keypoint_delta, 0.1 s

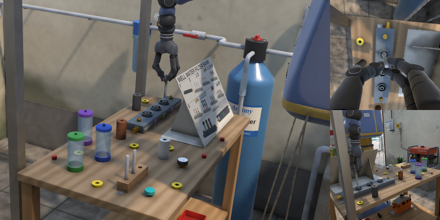R 55 631 2126, 6 100 2, 92 -5 -40, 0, tips 0 -11 176, 15 14 179, -15 5 175. Base. Camera 798, 3 35 94, 100 -8 0

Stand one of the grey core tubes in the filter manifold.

R501502499498500502498500502t500506498i500488495m500500500 B500500500
